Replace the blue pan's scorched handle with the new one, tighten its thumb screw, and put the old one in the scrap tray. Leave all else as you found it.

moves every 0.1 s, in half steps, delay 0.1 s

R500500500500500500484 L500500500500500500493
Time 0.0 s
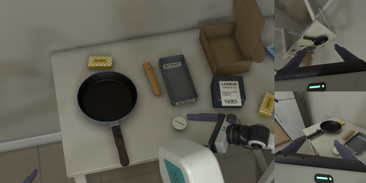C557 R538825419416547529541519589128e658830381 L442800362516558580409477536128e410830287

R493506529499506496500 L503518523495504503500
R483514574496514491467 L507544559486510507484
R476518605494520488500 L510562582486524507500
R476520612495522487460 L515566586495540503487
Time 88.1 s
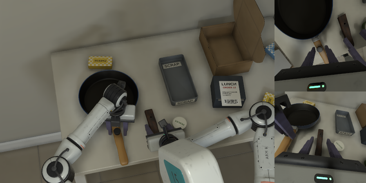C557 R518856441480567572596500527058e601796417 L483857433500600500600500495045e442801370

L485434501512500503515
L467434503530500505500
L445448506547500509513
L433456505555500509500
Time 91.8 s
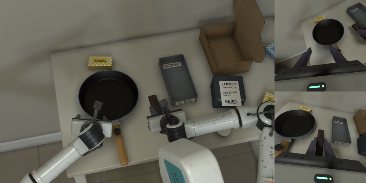C557 R521848461480567572596500527030e608792416 L460832434489577563599514501080e414798341

R540468587502502500500
R539480589500502500500
R541494591500502500500
R541504589502504500500
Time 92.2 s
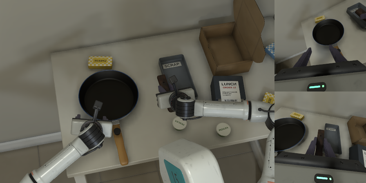C557 R530843481482567572597500525030e615792415 L460832434489576563599514501080e414798341

R542518587e506514501
R540528587e502516502
R537538582500502500500
R533548571
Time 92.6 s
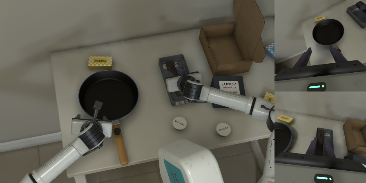C557 R538849500483567572597500523030e615796415 L460832434489576563599514501080e414798341

R520562546
R510570519
R501558504
R498538500502500500513
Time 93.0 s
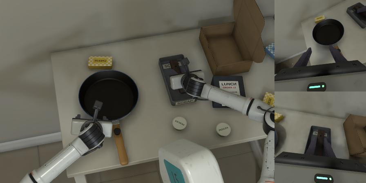C557 R541862506483567573597500523030e614803416 L460832434489577563599514501080e414798341

R498518498
R498506498
hold
hold
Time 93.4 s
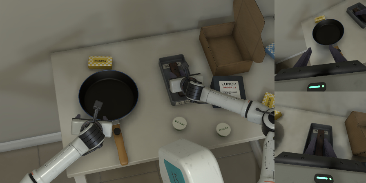C557 R541864506483566573597500523043e614804416 L460832434489576563599514501080e414798341

hold
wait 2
R500460498
R504420493500500500518e509454496
R507408477
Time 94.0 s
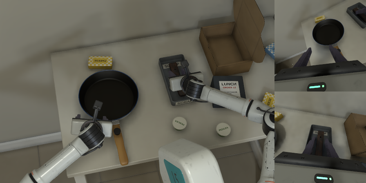C557 R541856505483566573597500523043e615800416 L460832434489577563599514501080e414798341

R513418460498500500537
R517424451
R517428451
R511456468
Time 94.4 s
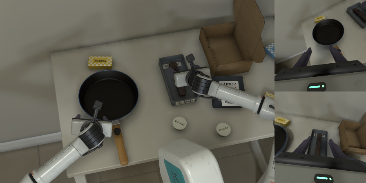C557 R544839495483566573597500523080e623792412 L460832434489577563599514501080e414798341

R505486489
hold
hold
hold
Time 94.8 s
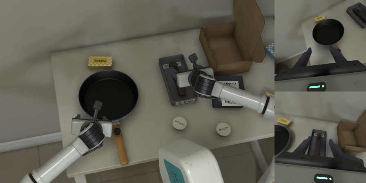C557 R545837494483567573597500523080e624791412 L460832434489577563599514501080e414798341

hold
hold
hold
hold
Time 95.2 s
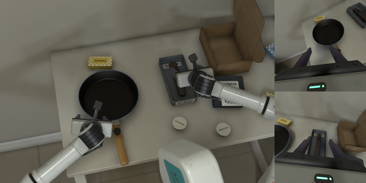C557 R545837494483567573597500523080e624791412 L460832434489577563599514501080e414798341

hold
hold
hold
hold
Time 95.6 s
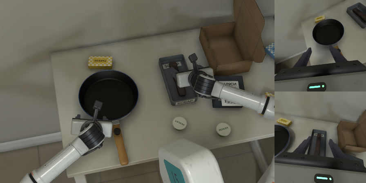C557 R545837494483567573597500523080e624791412 L460832434489577563599514501080e414798341

done
